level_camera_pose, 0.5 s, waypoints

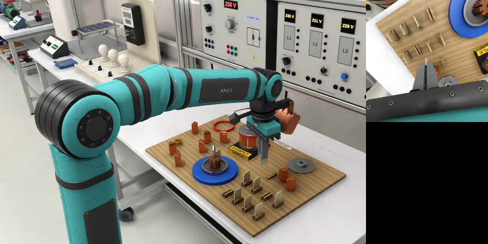R 183 640 954, 1 100 0, -36 0 93, 2. Camera 796, -4 47 88, 100 9 0
R546660489501600500464500593002

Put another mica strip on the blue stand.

R530652516500600500557500582000
